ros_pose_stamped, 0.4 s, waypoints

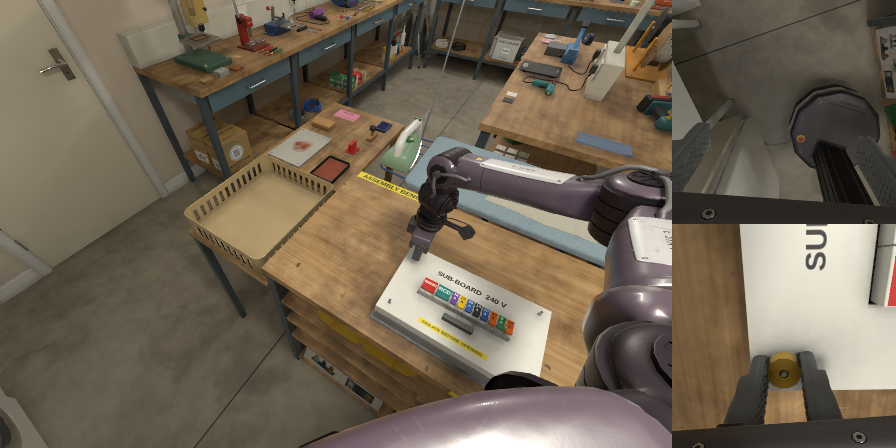R 483 -403 947, 0 0 -100, -64 77 0, 23. L 367 430 1221, 0 0 -100, 22 -98 0, 110. Base. Head -21 49. Camera 129 -28 1596, 61 -23 -75, -35 -94 0
right_pose: {position: {x: 0.4834, y: -0.4025, z: 0.9469}, orientation: {x: 0.340, y: -0.940, z: 0.001, w: 0.001}}
right_gripper: {position: 0.0233}
left_pose: {position: {x: 0.3674, y: 0.4299, z: 1.2207}, orientation: {x: 0.994, y: 0.109, z: -0.001, w: 0.000}}
left_gripper: {position: 0.1100}
base: {forward: 0.0000, left: 0.0000, turn_left: 0.000}
head: {pan: -0.359, tilt: 0.850}

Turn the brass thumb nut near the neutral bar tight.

right_pose: {position: {x: 0.4835, y: -0.4023, z: 0.9471}, orientation: {x: -0.087, y: -0.996, z: 0.000, w: 0.002}}
right_gripper: {position: 0.0153}
left_pose: {position: {x: 0.3672, y: 0.4303, z: 1.2206}, orientation: {x: 0.994, y: 0.109, z: -0.001, w: 0.001}}
base: {forward: -0.0001, left: -0.0001, turn_left: 0.000}
